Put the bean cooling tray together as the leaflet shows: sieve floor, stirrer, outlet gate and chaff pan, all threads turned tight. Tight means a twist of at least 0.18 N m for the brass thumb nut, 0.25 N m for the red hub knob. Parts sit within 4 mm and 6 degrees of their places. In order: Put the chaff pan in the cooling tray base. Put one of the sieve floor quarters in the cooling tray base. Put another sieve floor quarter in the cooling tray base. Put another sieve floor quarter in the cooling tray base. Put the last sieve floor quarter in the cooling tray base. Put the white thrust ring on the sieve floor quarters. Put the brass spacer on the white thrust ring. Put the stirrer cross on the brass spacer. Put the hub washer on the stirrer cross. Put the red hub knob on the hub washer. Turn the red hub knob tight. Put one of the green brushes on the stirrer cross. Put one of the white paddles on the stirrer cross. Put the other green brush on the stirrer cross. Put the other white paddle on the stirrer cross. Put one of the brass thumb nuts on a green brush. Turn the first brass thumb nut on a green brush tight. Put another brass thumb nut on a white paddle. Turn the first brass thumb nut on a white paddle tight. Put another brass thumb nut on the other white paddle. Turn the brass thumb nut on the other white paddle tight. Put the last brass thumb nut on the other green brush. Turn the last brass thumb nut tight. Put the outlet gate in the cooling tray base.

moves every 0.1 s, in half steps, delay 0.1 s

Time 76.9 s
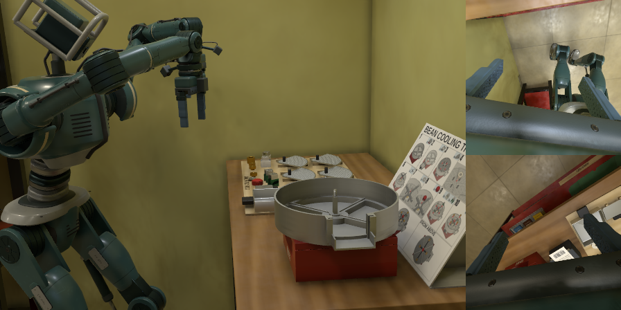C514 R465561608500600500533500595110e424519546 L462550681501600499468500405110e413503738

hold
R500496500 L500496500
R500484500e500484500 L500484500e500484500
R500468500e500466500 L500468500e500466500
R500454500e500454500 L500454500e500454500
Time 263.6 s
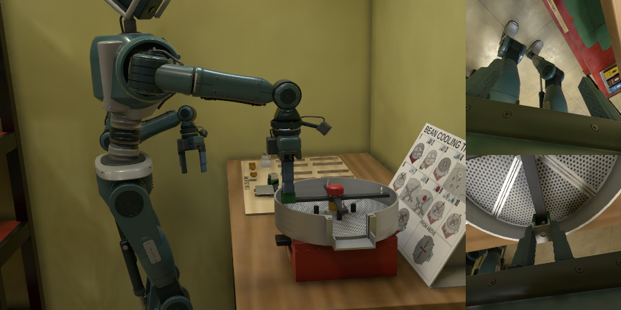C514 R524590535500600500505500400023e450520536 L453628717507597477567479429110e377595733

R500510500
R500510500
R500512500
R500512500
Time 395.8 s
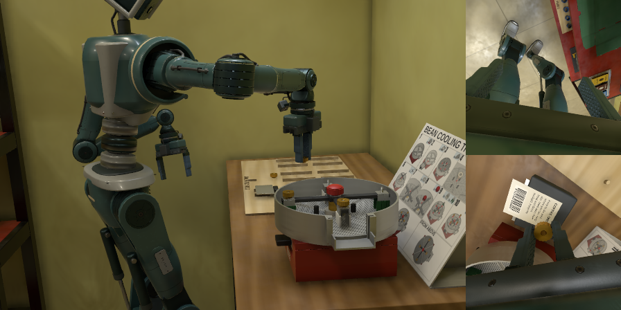C514 R542585585500600501559499581025e490521531 L438628703512597480584479449110e361595698

R531472378498448502500
R531482384498450502500e462492480
R529496396500454500500
R518520430500468500500
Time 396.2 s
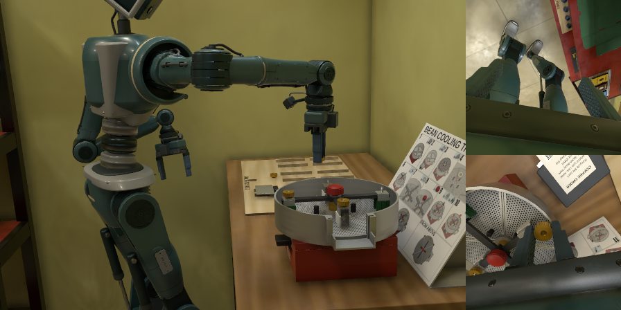C514 R548582564499600501530500595025e482519527 L438628703512597480584479449110e361595698

R510536461498482500500
R504528485
hold
hold
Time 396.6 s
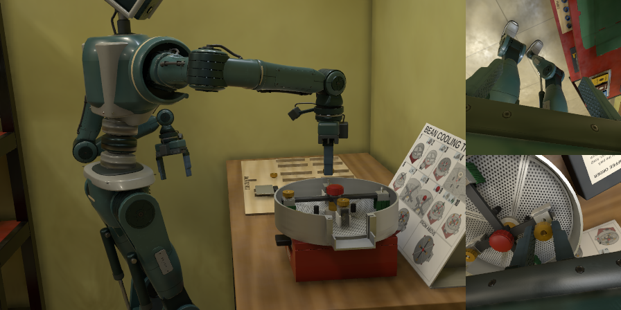C514 R550587556499600500519500598025e482519527 L438628703512597480584479449110e361595698

hold
R500502500
R500504500500498500500
R498508500
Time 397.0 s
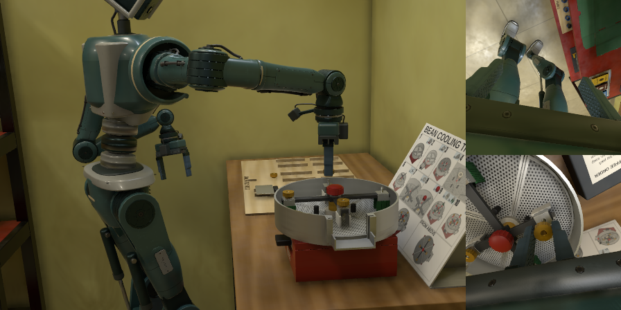C514 R550587556499600500518500598025e482519527 L438628703512597480584479449110e361595698

R498510500
R498512500
R500512500
R500512500
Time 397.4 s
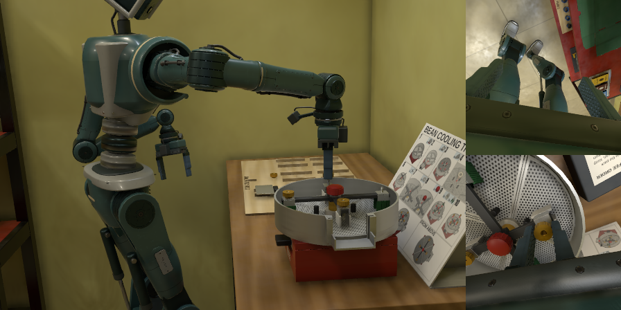C514 R550589556499600500518500598025e482519527 L438628703512597480584479449110e361595698

R500512500
R500512500
R500510500
R500510500
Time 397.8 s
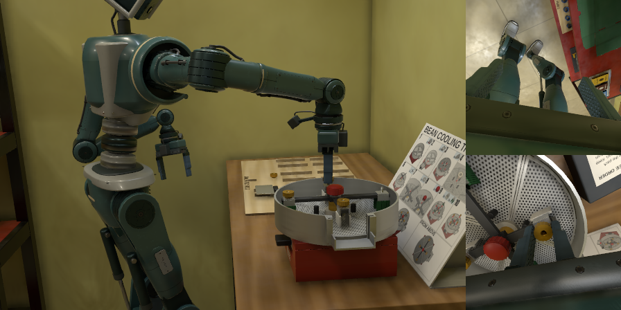C514 R550592556499600500518500598025e483519527 L438627702512597480584479449110e361595698

R500506500
R500500500
hold
hold
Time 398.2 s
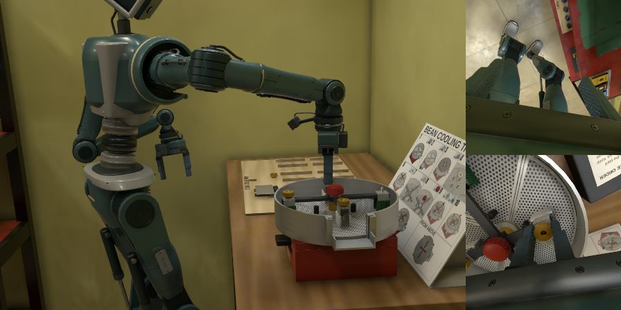C514 R550592556499600500518500598025e483519527 L438628703512597480584479449110e361595698

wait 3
R500500500500546500500
R500500502498592500500
R500500502498612500500
R500500500498614500500
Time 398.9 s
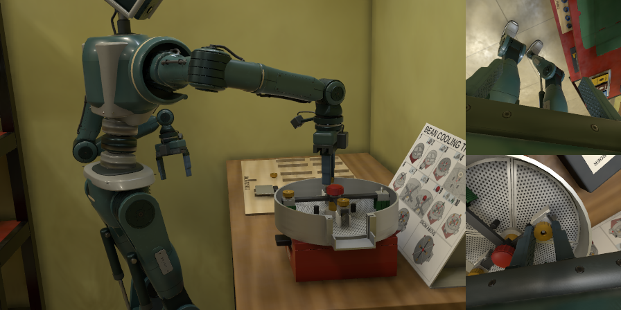C514 R550592556499600500557500582025e483518527 L438627702512597480584479449110e361595698

R500500500498614500500
R500500500498614500500
R500500500498614500500e502506500
R500500500498614500500
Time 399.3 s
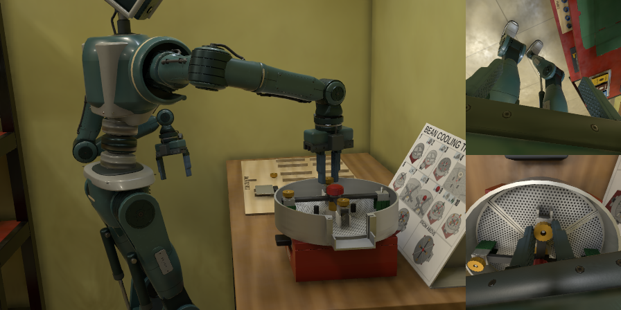C514 R550592556499600501599501514025e483518527 L438628703512597480584479449110e361595698

R500500500498614500500
R500500500498614500500
R500500500498612500500
R500500500498614500500
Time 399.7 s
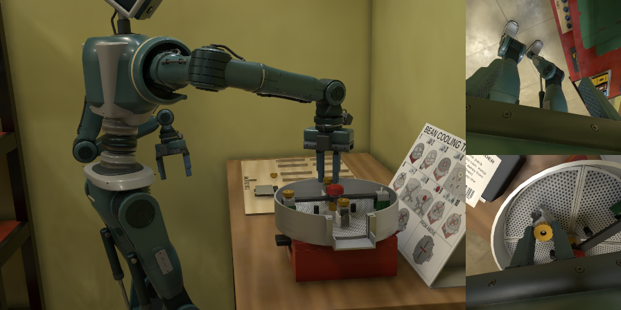C514 R550592556499600501578501437025e483518527 L438628703512597480584479449110e361595698

R500500500498616498500
R500500500496614498500e502506500
R500500500496614500500
R500500500498614500500
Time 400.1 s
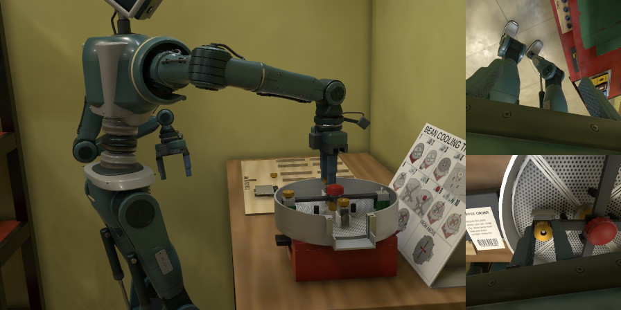C514 R550592556499600500495500400025e483518527 L438627702512597480584479449110e361595698

R500500500498614498500
R500500500496614498500
R500500500496614500500
R500500500498614500500
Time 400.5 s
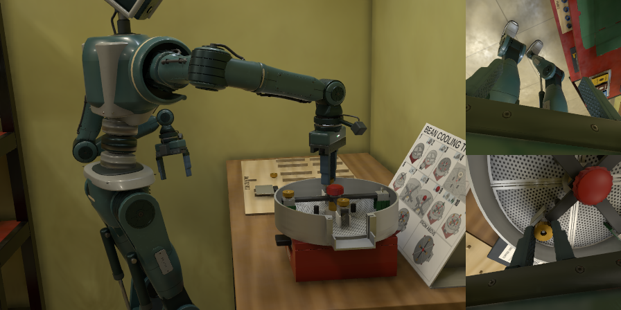C514 R550592556499600500430500428025e483518527 L438628702512597480584479449110e361595698

R500500500498614500500e502506500
R500500500498614500500
R500500500498614500500
R500500500498606500500
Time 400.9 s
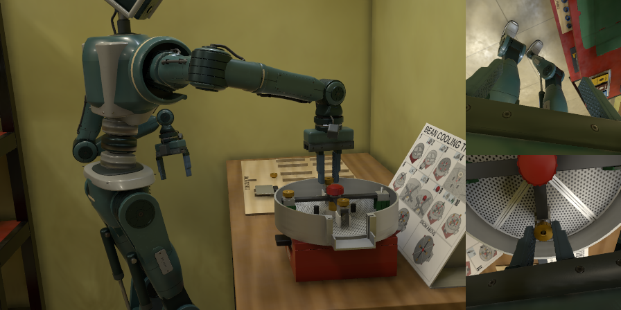C514 R550592556499600500400499503025e483518527 L438627702512597480584479449110e361595698

R500500500498568500500
R500500500500528500500
hold
hold
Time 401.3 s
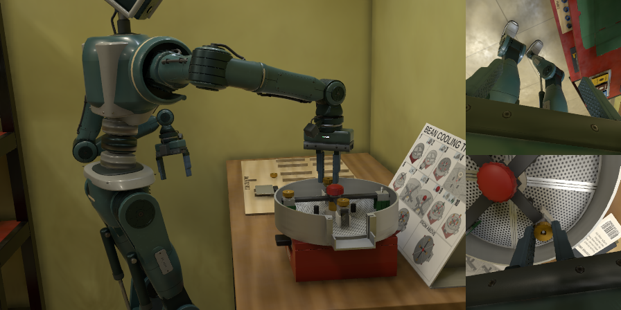C514 R550592556499600500410499543025e483518527 L438628703512597480584479449110e361595698

R500500500500500500510
R500500500500500500508
hold
hold
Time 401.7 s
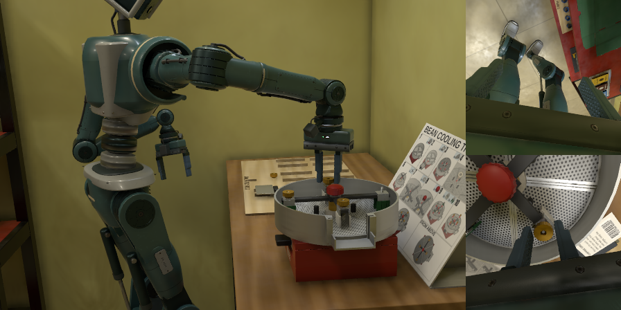C514 R550592556499600500410499543033e483518527 L438628703512597480584479449110e361595698

R500500500500492500500
R500500500502454500500
R500500502502412500500
R500500500500390500500
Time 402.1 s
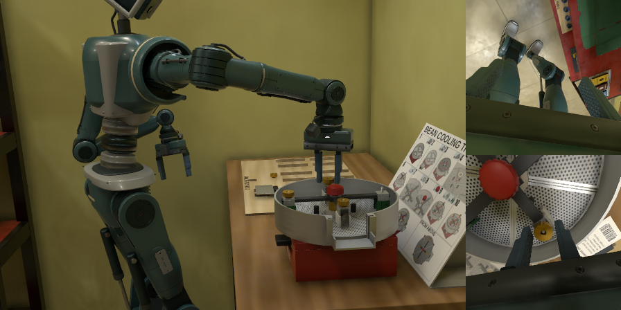C514 R550592556499600501402499522033e483518527 L438628703512597480584479449110e361595698

R500500500500388500500e502508500
R500500500502386500500
R500500500502386500500
R500500500500386500500
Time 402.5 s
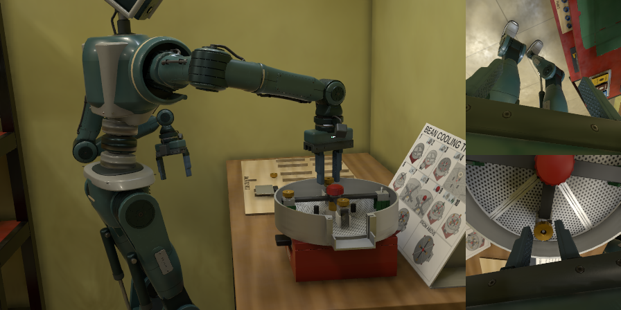C514 R550592556499600500424500435033e483518527 L438628702512597480584479449110e361595698

R500500500500386502500
R500500500500386502500
R500500500502386500500
R500500500502386500500
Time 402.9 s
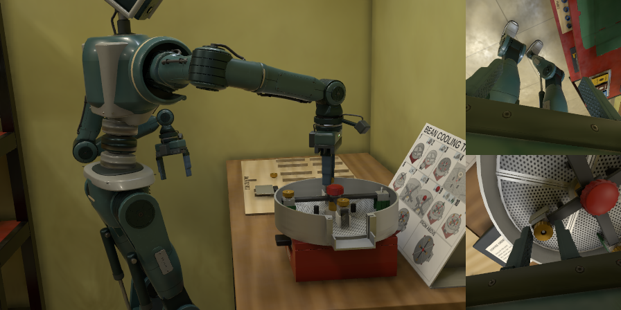C514 R550592556499600500486500401033e483518527 L438628703512597480584479449110e361595698

R500500500502386502500e498504498
R500500500502386502500
R500500500502388500500
R500500500500386500500
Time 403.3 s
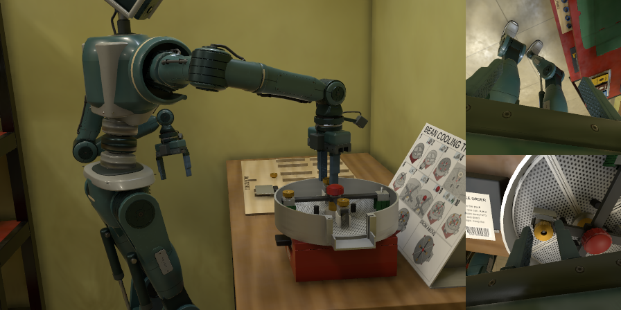C514 R550592556499600500570501429033e483518527 L438627703512597480584479449110e361595698

R500500500500386500500
R500500500502386500500
R500500500502386502500e498506498
R500500500500386502500
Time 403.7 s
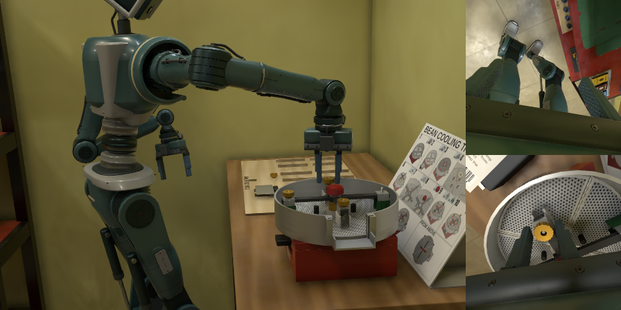C514 R550592556499600500600501504033e483518527 L438628703512597480584479449110e361595698

R502500500500386500500
R500500500502386500500
R500500500502386502500
R500500500502386502500
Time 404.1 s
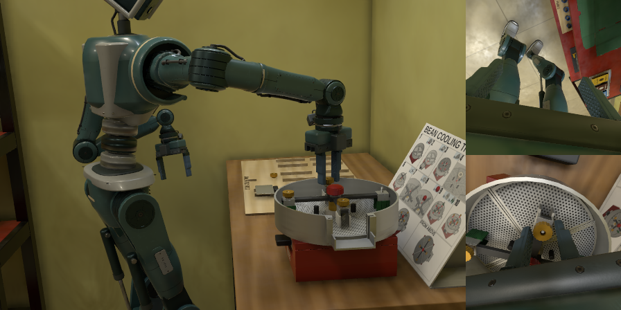C514 R550592556499600500565500576033e483518527 L438627703512597480584479449110e361595698

R500500500500394500481
R500500500500432500500
R500500500500474500500
hold
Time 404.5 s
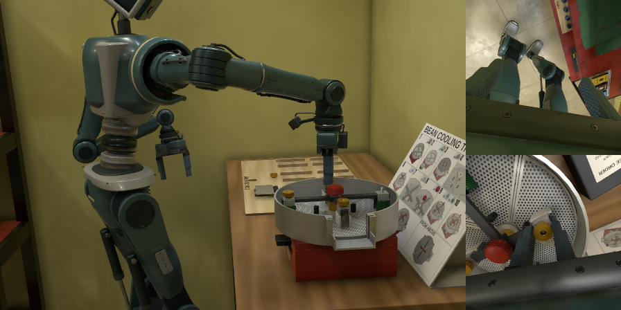C514 R550592556499600500520500598025e483518527 L438628703512597480584479449110e361595698

R500500500500508500500
R500500500500546500500e500510498
R500500500500588500500
R500500500500610500500
